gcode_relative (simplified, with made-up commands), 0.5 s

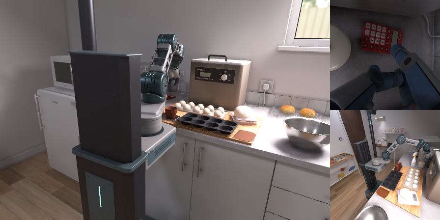R 783 240 988, 43 37 -82, 70 -71 5, 0, tips 0 24 143, 25 0 168, 0 34 166, -25 0 167. Base. Camera -632 -446 1281, 85 43 -31, 46 -89 2

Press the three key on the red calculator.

G91 G1 X18.0 Y19.5 Z-18.5 A5.2 B1.6 C-3.5 S0.0
